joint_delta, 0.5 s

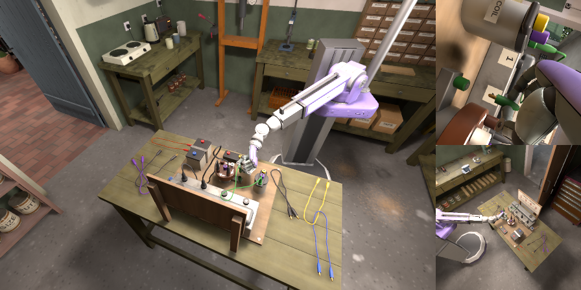R joints 54 76 111 -108 30 22, 565 -568 962, 41 -81 -42, 88 47 -3, 0, tips 18 36 104, 19 59 104, 7 33 75, -8 29 68, -17 30 60. Torso joints 706. Base. Camera 1165 -588 1762, -69 -9 -72, -11 99 -2

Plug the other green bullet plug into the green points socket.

R501463507622488364501t500501499i500497499m500500500r500500498l501501501 B500500500
